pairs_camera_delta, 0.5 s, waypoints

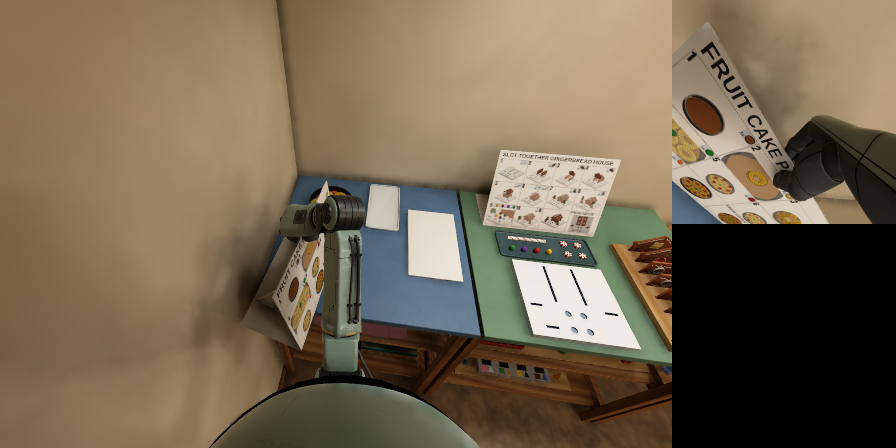R -82 33 824, 12 25 96, -97 -19 17, 0, tips 20 49 148, 28 65 150, 6 67 149, -16 69 145. Base. Camera 925, 0 -67 -74

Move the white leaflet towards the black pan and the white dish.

position x=+65 y=-35 z=-2 rotation rx=-0.2 ry=+11.4 rz=+13.0 thumb thumb_x=+2 thumb_y=+22 thumb_z=-9 index index_x=-2 index_y=-14 index_z=-6 middle middle_x=+0 middle_y=-6 middle_z=-3 ring ring_x=+0 ring_y=-1 ring_z=-1 | base forward=+0 left=+0 turn_left=-0.1
